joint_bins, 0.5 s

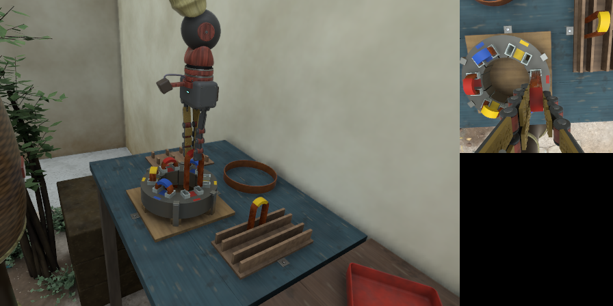R joints 14 21 41 89 0 29 -13, 556 -127 208, 0 0 -100, -1 -100 0, 17. Torso joints 424. Base. Camera 245 -685 509, 55 72 -42, 82 -56 10

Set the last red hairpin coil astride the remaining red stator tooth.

127 128 129 129 128 126 127 15 128 128 128 128
